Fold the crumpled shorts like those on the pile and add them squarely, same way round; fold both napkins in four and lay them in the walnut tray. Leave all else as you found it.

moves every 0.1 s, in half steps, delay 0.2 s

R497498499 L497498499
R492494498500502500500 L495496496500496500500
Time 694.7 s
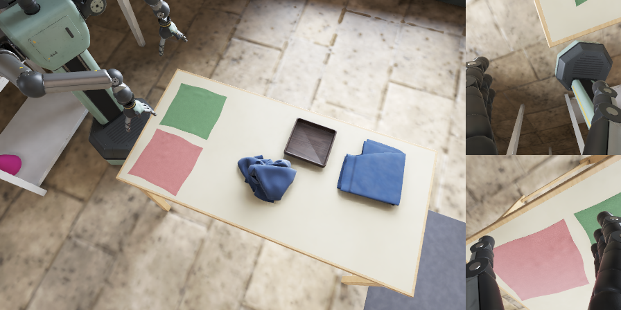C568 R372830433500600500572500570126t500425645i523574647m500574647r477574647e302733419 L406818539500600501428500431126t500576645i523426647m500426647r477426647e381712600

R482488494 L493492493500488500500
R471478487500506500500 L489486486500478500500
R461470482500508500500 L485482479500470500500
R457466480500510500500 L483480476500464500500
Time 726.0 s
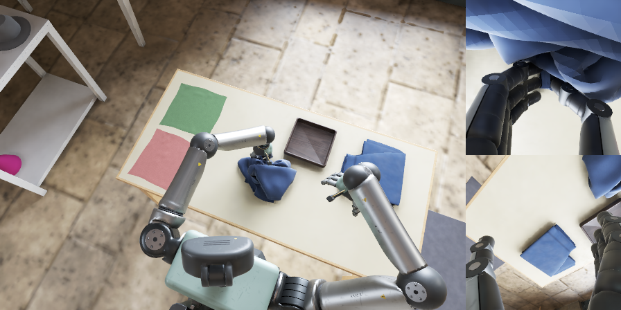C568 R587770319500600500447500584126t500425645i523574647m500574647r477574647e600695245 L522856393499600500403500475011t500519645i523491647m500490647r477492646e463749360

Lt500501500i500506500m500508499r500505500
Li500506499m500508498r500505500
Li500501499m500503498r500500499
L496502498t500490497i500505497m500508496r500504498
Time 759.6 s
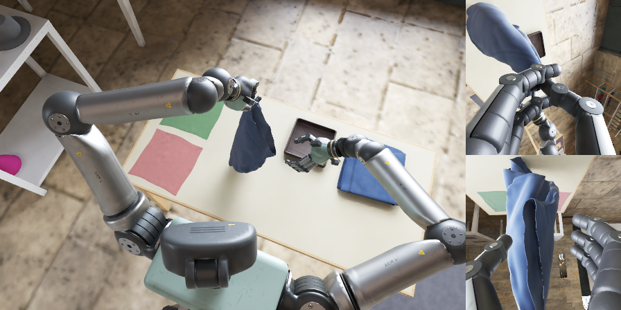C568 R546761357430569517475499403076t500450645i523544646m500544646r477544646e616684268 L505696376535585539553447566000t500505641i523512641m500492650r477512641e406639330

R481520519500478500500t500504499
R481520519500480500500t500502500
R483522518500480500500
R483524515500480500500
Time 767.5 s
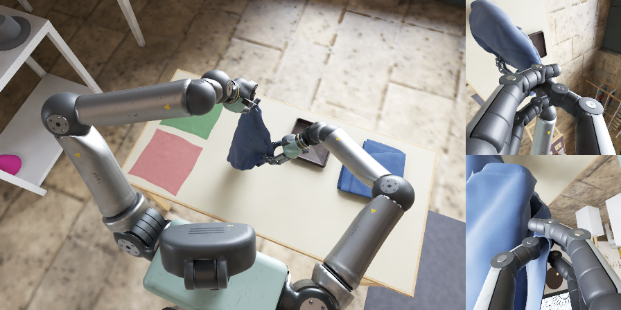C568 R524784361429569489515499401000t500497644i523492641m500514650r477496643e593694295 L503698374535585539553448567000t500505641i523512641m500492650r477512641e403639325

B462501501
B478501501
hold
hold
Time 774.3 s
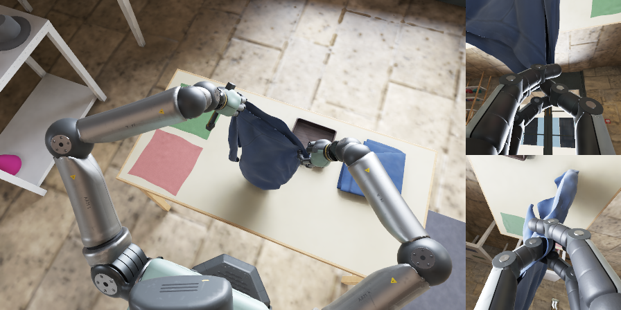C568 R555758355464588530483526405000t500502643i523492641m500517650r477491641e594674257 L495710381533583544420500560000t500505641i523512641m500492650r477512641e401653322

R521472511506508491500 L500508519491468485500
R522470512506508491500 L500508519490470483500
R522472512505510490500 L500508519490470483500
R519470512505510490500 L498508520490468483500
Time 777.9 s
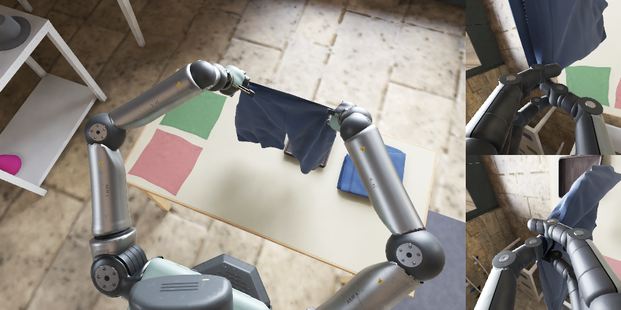C568 R577723376511582556467556424000t500502643i523492641m500517651r477497644e581657260 L497723408531582548446557438000t500505641i523512641m500491650r477512641e412670334

hold
hold
hold
hold
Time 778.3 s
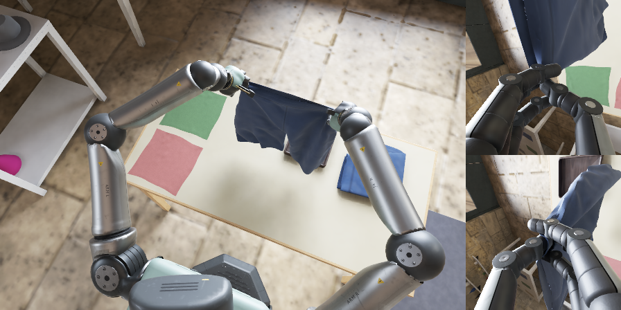C568 R577723376511582556467556424000t500502643i523492641m500517651r477497644e581657260 L497723408531582548446557438000t500505641i523512641m500491650r477512641e412670334

hold
hold
hold
hold
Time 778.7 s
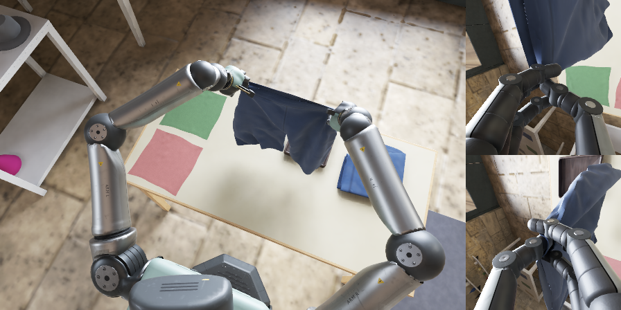C568 R577723376511582556467556424000t500502643i523492641m500517651r477497644e581657260 L497723408531582548446557438000t500505641i523512641m500491650r477512641e412670334

hold
hold
hold
hold
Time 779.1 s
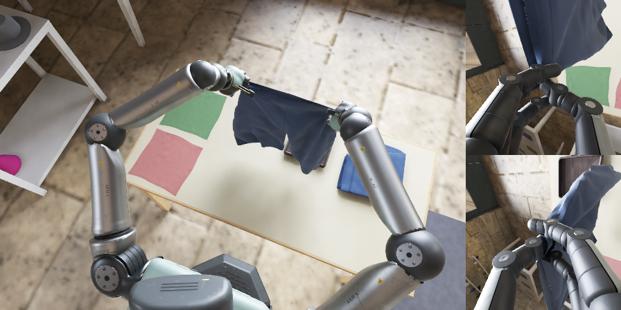C568 R577723376511582556467556424000t500502642i523492641m500517651r477497644e581657260 L497723408531582548446557438000t500505641i523512641m500491650r477512641e412670334

hold
hold
hold
hold
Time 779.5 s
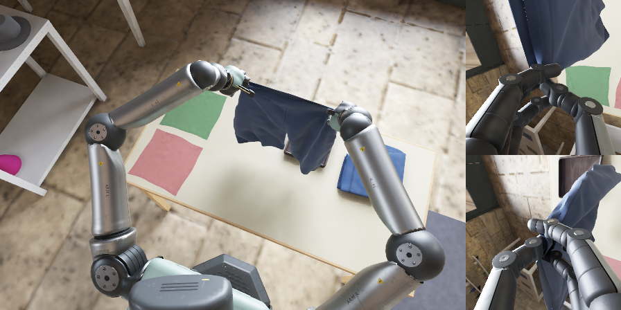C568 R577723376511582556467556424000t500502642i523492641m500517651r477497644e581657260 L497723408531582548446557438000t500505641i523512641m500491650r477512641e412670334

hold
hold
hold
hold
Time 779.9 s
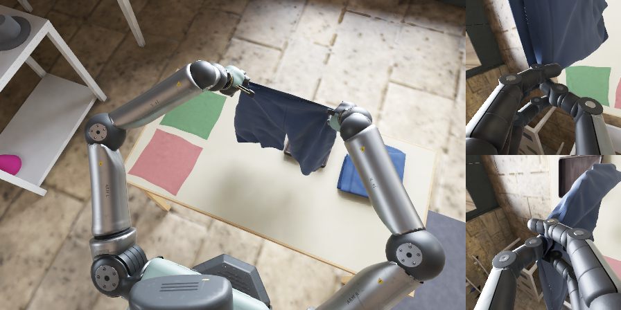C568 R577723376511582556467556424000t500502643i523492641m500517651r477497644e581657260 L497723408531582548446557438000t500505641i523512641m500491650r477512641e412670334

hold
hold
hold
hold
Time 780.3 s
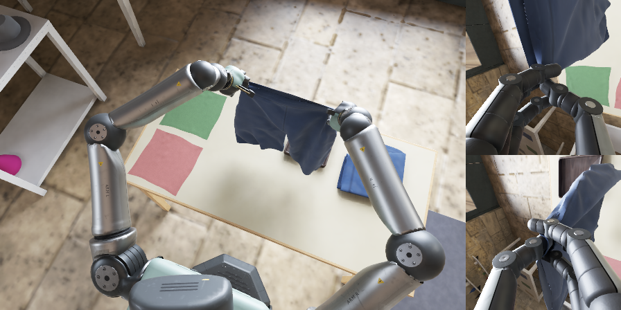C568 R577723376511582556467556424000t500502643i523492641m500517651r477497644e581657260 L497723408531582548446557438000t500505641i523512641m500491650r477512641e412670334

hold
hold
hold
hold
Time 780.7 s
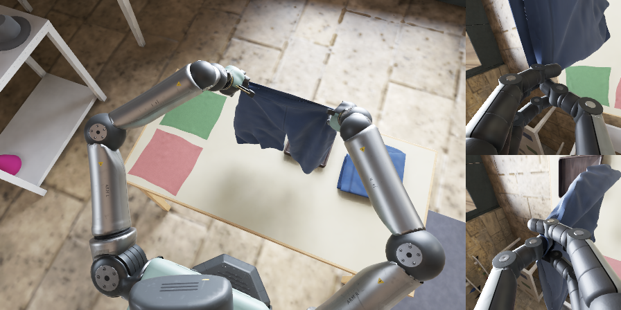C568 R577723376511582556467556424000t500502643i523492641m500517651r477497644e581657260 L497723408531582548446557438000t500505641i523512641m500491650r477512641e412670334

hold
hold
hold
hold
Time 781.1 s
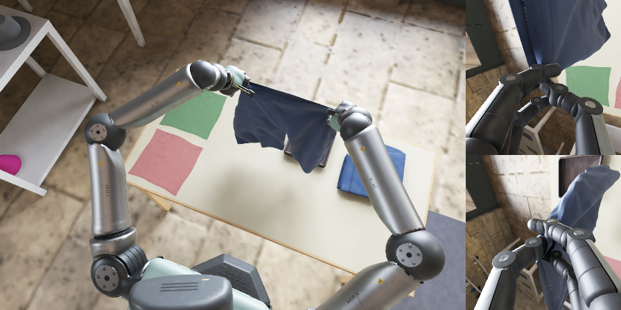C568 R577723376511582556467556424000t500502643i523492641m500517651r477497644e581657260 L497723408531582548446557438000t500505641i523512641m500491650r477512641e412670334

hold
hold
hold
hold
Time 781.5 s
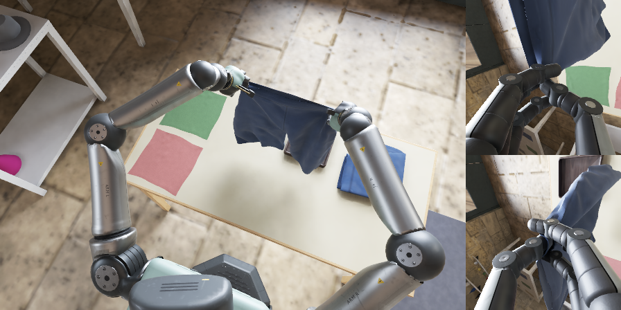C568 R577723376511582556467556424000t500502642i523492641m500517651r477497644e581657260 L497723408531582548446557438000t500505641i523512641m500491650r477512641e412670334

hold
hold
hold
hold
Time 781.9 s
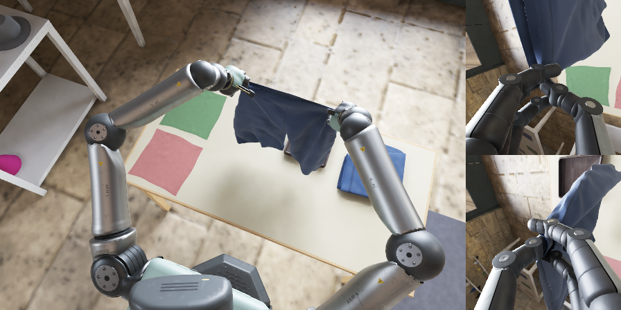C568 R577723376511582556467556424000t500502643i523492641m500517651r477497644e581657260 L497723408531582548446557438000t500505641i523512641m500491650r477512641e412670334

hold
hold
hold
hold
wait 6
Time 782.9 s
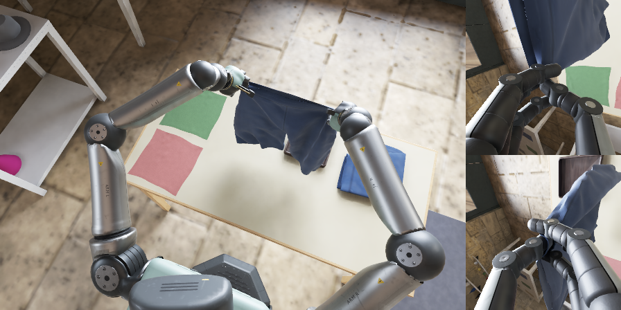C568 R577723376511582556467556424000t500502642i523492641m500517651r477497644e581657260 L497723408531582548446557438000t500505641i523512641m500491650r477512641e412670334

hold
hold
hold
hold
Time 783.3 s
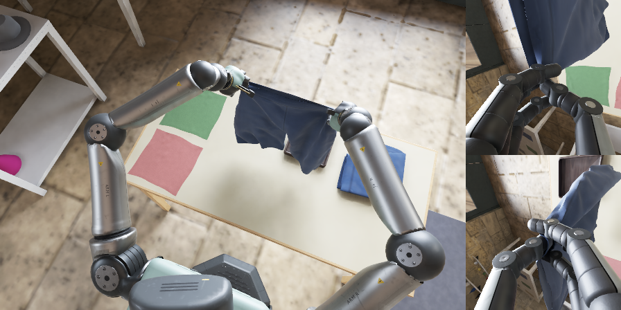C568 R577723376511582556467556424000t500502642i523492641m500517651r477497644e581657260 L497723408531582548446557438000t500505641i523512641m500491650r477512641e412670334

hold
hold
hold
hold
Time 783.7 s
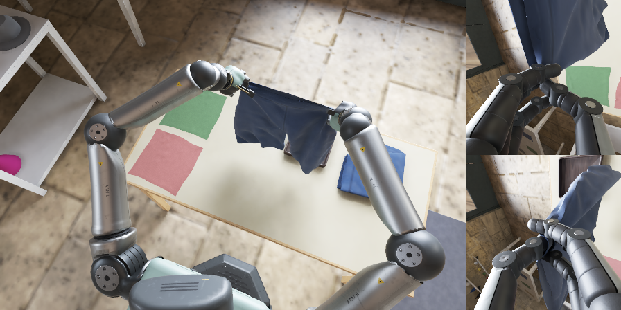C568 R577723376511582556467556424000t500502642i523492641m500517651r477497644e581657260 L497723408531582548446557438000t500505641i523512641m500491650r477512641e412670334

hold
hold
hold
hold
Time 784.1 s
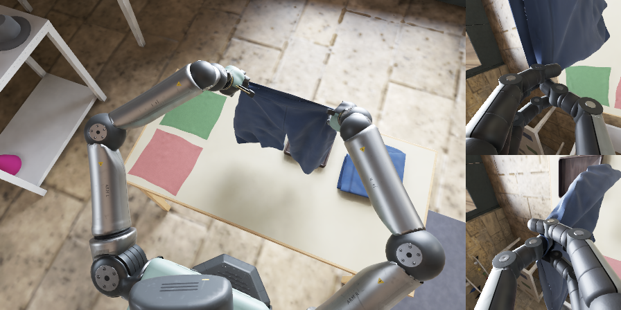C568 R577723376511582556467556424000t500502643i523492641m500517651r477497644e581657260 L497723408531582548446557438000t500505641i523512641m500491650r477512641e412670334

hold
R508498509503502498500 L501498513503500501500
R513500529506502499500 L507498531507500500500
R522504550511502498500 L517502551512500497500
R527508563514502496500e491544543 L524508565513498494500e542516507
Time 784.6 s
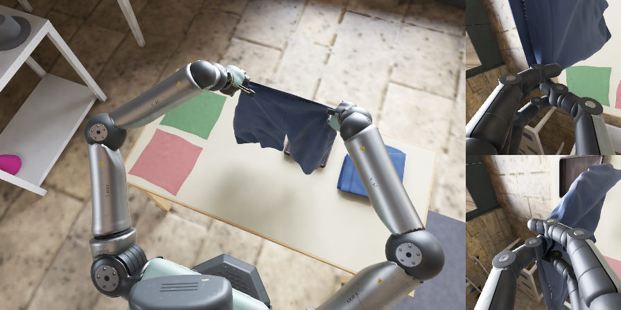C568 R578723377512581557467557425000t500502642i523492641m500517651r477497644e580658260 L498723409531581549446558438000t500505641i523512641m500491650r477512641e413670334

R527522563513502494500e489548547 L523522564511496495500
R524538551509502495500 L518532552511494498500
R508548509502502496500 L502546511506494501500
R491554466496502498500 L486554469498496504500
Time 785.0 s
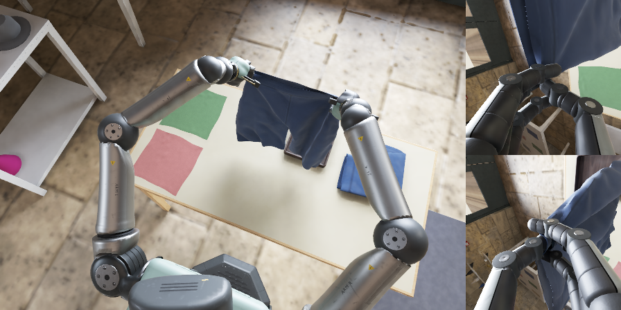C568 R582726390515576563468564430000t500502642i523492641m500517651r477497644e578665268 L503725422533577555449564442000t500505641i523512641m500491650r477512641e420673335

R479550443494502499500 L473552444495498503500
R476544435494502501500 L468544437495498503500
R476548435494502501500 L470548436496498505500
R479552440493500500500 L474552443494498506500e478514502
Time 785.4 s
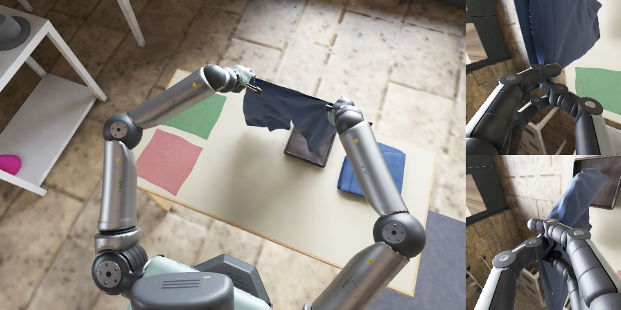C568 R582737388517577561469563429000t500502642i523492641m500517651r477497644e581668268 L502737420530577556450563440000t500505641i523512641m500491650r477512641e417678337

R482556443491500501500e523522491 L476556446491498505500e482514502
R483558445490502504500e525528491 L476556446493498504500e480516503
R482558443492500502500 L475556445493500504500
R480556442492500502500 L473554444491500505500
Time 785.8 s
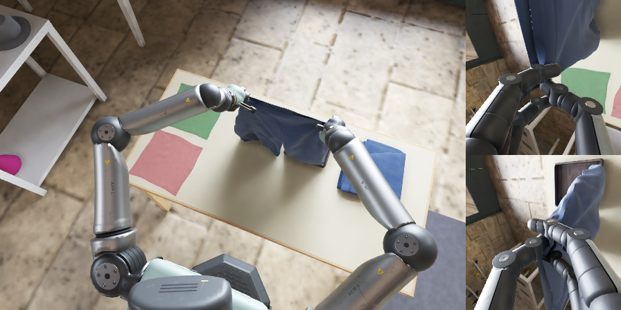C568 R576748375517580557468559426000t500502642i523492641m500517651r477497644e586670264 L497748407527580553450559437000t500505641i523512641m500491650r477512641e410681338

R478554441492500502500 L472556442491500505500
R479554443492502502500 L475556445494500506500
R480556444489502502500 L474558446493500507500
R482558443489500502500 L475556447491500505500e492518502
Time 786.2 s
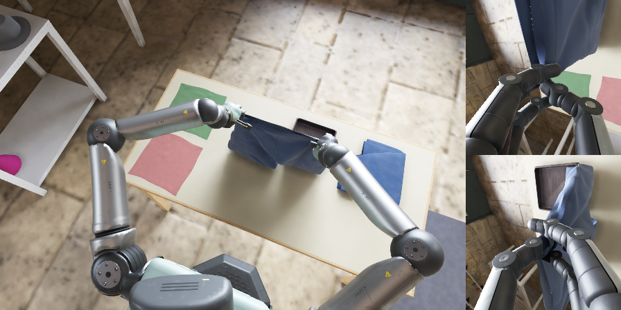C568 R572761364515584552467554423000t500502642i523492641m500517651r477497644e591675261 L492760395525584549449554433000t500505641i523512641m500491650r477512641e405685338

R482558443492500502500 L476556446491498505500e494514501
R482558443492500502500 L475556445493498504500
R480556442492500502500 L475556445493500504500
R479556443492502502500e505520504 L473556444491500505500
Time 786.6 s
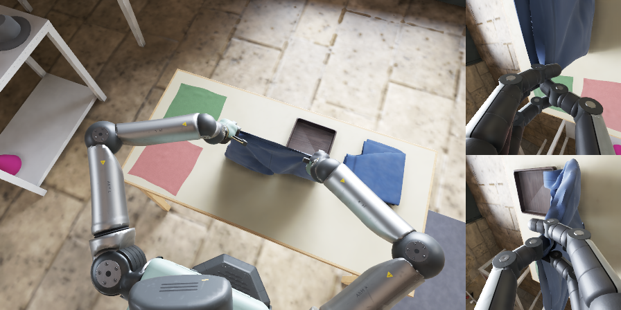C568 R567773352514587547467549419000t500502642i523492641m500517651r477497644e593679260 L487773384521587544447548430000t500505641i523512641m500491650r477512641e402689339

R479556443492502502500e501518506 L473558444491500505500
R479558443489500502500 L474558446493500504500
R479558443489500502500 L475558445494500506500
R480556442492500502500e511542503 L475556445493498507500e507522503
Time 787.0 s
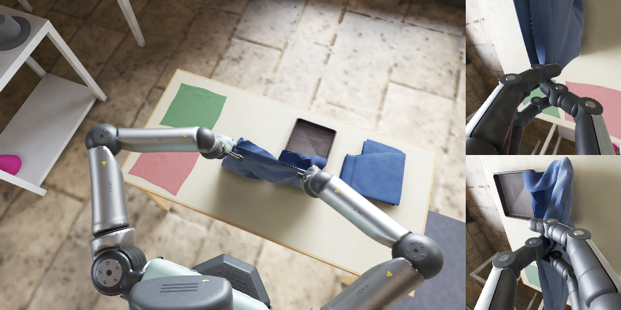C568 R563785341513590542465544417000t500502642i523492641m500517651r477496644e595683261 L483785372519590539447543427000t500505641i523512641m500491650r477512641e400694339

R481558439492500502500e515554498 L474556443491500505500e502520503
R480556442490500504500 L475554445491500505500
R478556441490502504500 L474556443491500505500
R479556443492502502500 L474556443491500505500
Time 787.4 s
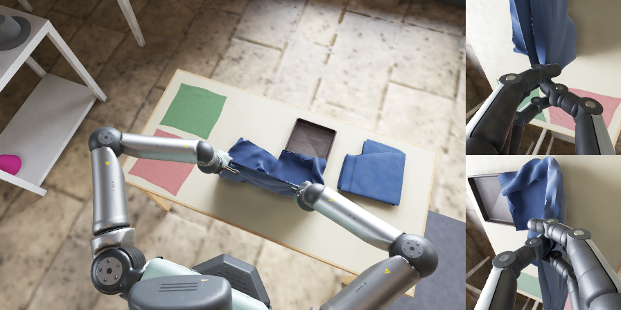C568 R558798329512592536465538414000t500502642i523492641m500517651r477496644e597691261 L478798361516592535446538425000t500504641i523512641m500491650r477512641e400699340

R478558441492500502500 L473556444491500505500
R479556443490500504500e504546502 L473556444493500504500
R480556442490500504500e509556495 L474556443493500504500
R479556440490500504500e506554494 L474556443491498505500
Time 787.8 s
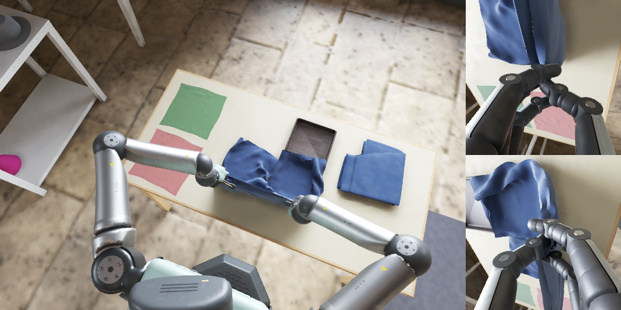C568 R553810318510595531464532412000t500502642i523492641m500517651r477496644e597698262 L473810349513595529446531422000t500504641i523512641m500491650r477512641e400706340

R479556440492500502500e500544500 L474556443491498505500
R479556440491500501500 L474556443491500505500
R478556441489500502500e497550499 L472556442491500505500
R479554443490500504500e505558485 L474554446493500504500
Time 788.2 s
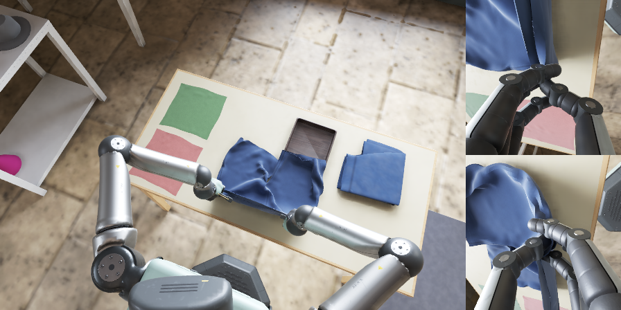C568 R549822306508597524464526410000t500502642i523492641m500517651r477496644e598709262 L469822337510597524446525420000t500504641i523512641m500491650r477512641e401713340

R479554440492500502500e502558485 L474554443492500502500e489556486
R481554439492502502500e496546493 L474552443491500505500
R479554440490502504500e492540498 L473552444491500505500
R478554441490500504500e491546494 L473554444493500504500
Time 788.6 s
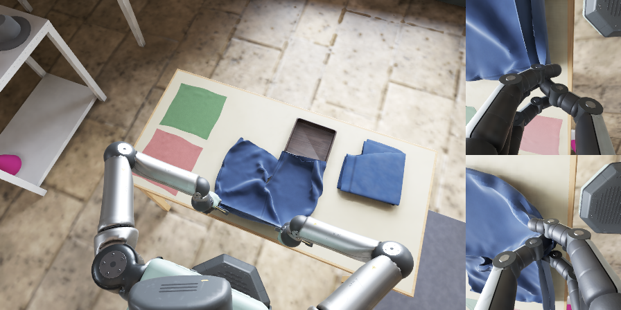C568 R544835294506598518464519409000t500502642i523492641m500517651r477496643e597720260 L464834325507598518446519418000t500504641i523512641m500491650r477512641e400724338

R479552440492500502500e496558479 L473554441493498504500e487556480
R479550440492500502500e498558473 L474550443492498502500e482556474
R483542449494500501500 L476540454493498504500e488540481
R488530461496500500500 L481528465495498503500e498524489
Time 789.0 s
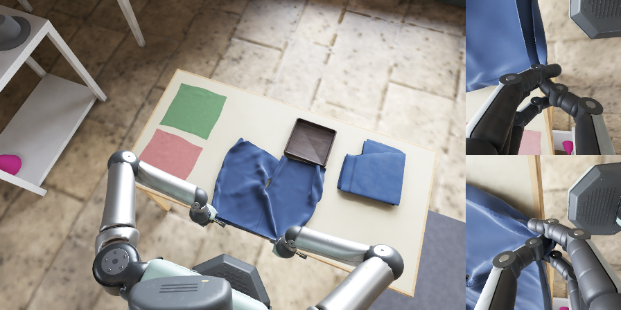C568 R539846282504599512463513408000t500502642i523492641m500517651r477496643e596731258 L459846313504599512447512416000t500504641i523512641m500491650r477512641e400734335

R495516477 L488516481
hold
L496500498
hold
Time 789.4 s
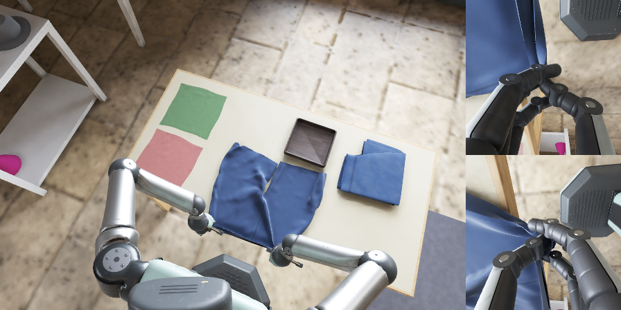C568 R536853274504600509463510408000t500502642i523492641m500517651r477496643e595737256 L456853306503600509448509415000t500504641i523512641m500491650r477512641e398740332

hold
R503500493t500512492i500504501m500477491r500499499 L498500497t500492495i500496501m500518491r500496501
R505500492t500491500i500520505m500494495r500516503 L500500496t500507501i500480505m500501496r500485504
R507500493t500469503i500534506m500515497r500534504 L501500494t500524504i500468506m500485498r500464506
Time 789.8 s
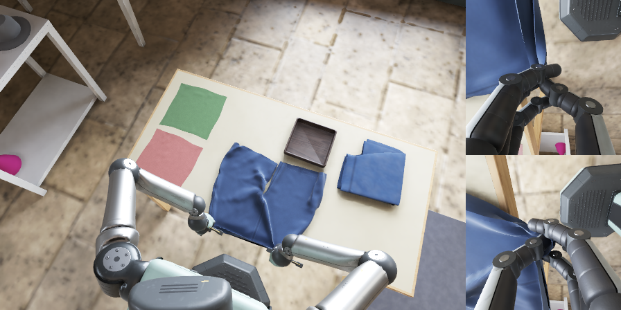C568 R536853275504600509463509408000t500502642i523492641m500517651r477496643e595737256 L456853306503600509448509415000t500504641i523511641m500491650r477512641e398741332

R506498494t500464503i500535504m500522496r500537502 L504500495t500528505i500467505m500481498r500462505
R502498496t500468502i500529501m500523497r500529500 L507498496t500525503i500476502m500483499
R502498496t500479500i500520499m500514498r500517499 L504498495t500515501i500482500m500486499r500484500
R502498496i500510500m500505500r500507500 L504498495t500507500
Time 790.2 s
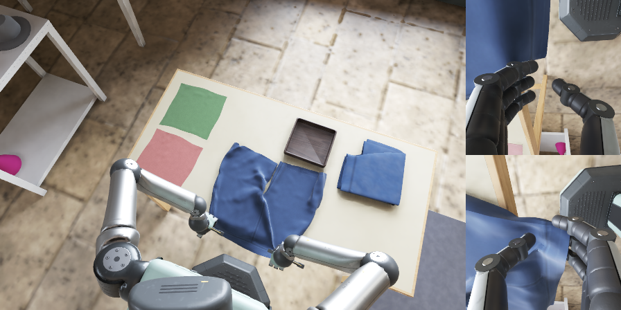C568 R537853274504600508463509408038t500476645i523524647m500531647r477528647e596737255 L457853306502600509448508415029t500524644i523480647m500477648r477478647e399741332

R502498496i500504500m500500501r500501500 L504498495i500494500
R504500495 L505498497
R504500495 L505500497
L504500495
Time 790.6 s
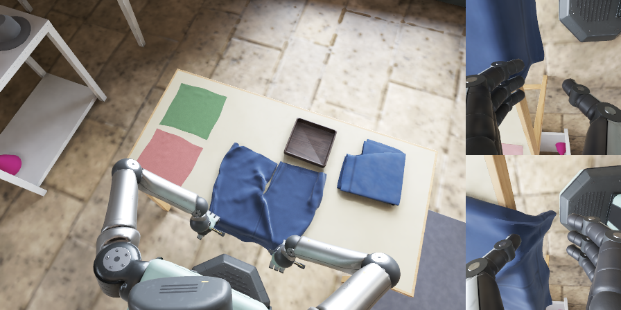C568 R538853273504600508463509408061t500461645i523538647m500539647r477539646e596737255 L458853305502600508448508415049t500534645i523467647m500467647r477467647e400742332

R502498496 L504498495
R505498497 L505498497
R505496497 L504496495
R503488493 L501488494
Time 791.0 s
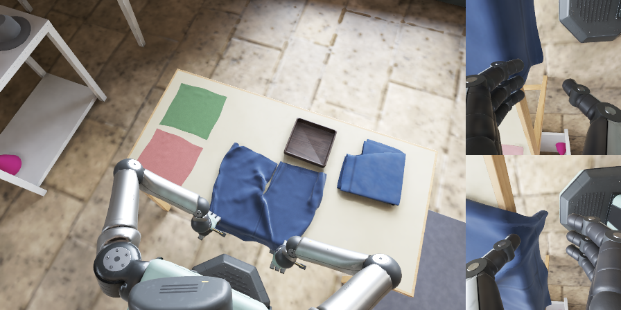C568 R539853273504600508463509408060t500460645i523538647m500538647r477538646e597737254 L459853305502600508448508415050t500534645i523467647m500467647r477467647e402742332

R504474491 L499474494
R508458490 L496458493
R508446490498500501500 L496446493e498470513
R506442494497494502500 L498442497498506501500e504464514
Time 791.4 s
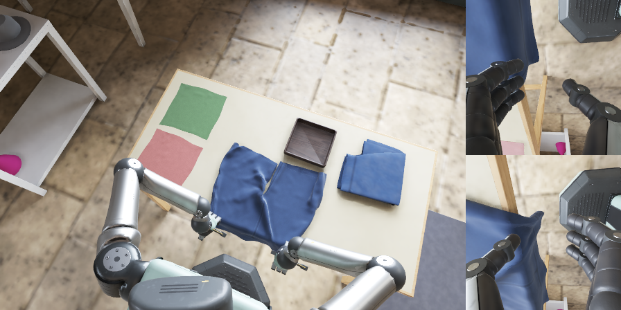C568 R540849272504600508463509408060t500460645i523538647m500538647r477538646e598735252 L459849304502600508448508415050t500534645i523467647m500467647r477467647e402741333

R503440501496488500500 L498440504495514503500e502458515
R504442507494484501500 L497444511495516503500
R506442513494482501500 L496444517495516503500
R503444517494484501500 L494444520495516503500
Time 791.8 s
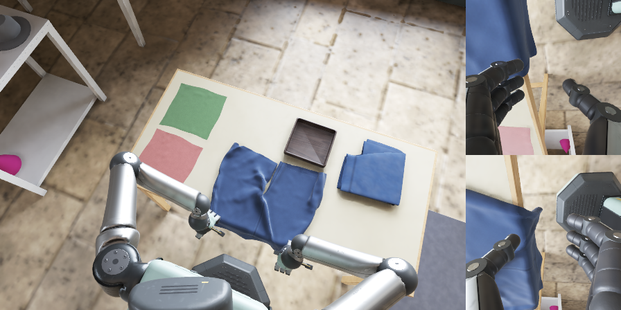C568 R541837271502600506468507405060t500460645i523538647m500538647r477538646e602727251 L459837304502600506442506419050t500534645i523467647m500467647r477467647e401734336

R503446520494484501500 L492446526495516503500
R504448526496484500500e498456515 L493448530495516503500
R502452527496486500500 L493452530495514503500
R500462523496490500500 L493462528497512502500
